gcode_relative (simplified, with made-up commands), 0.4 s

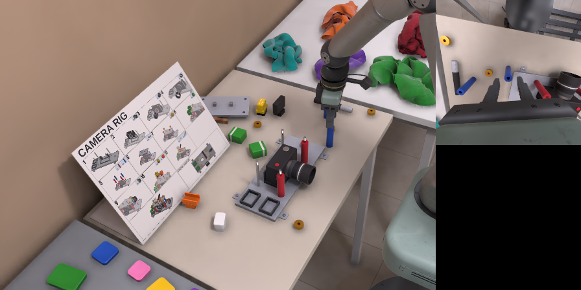R 404 -112 106, 0 0 -100, -26 96 0, 38. Base. Camera -24 941 1063, 47 -57 -68, -83 -55 -10

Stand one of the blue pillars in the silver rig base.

G91 G1 X-0.1 Y-0.1 Z-11.0
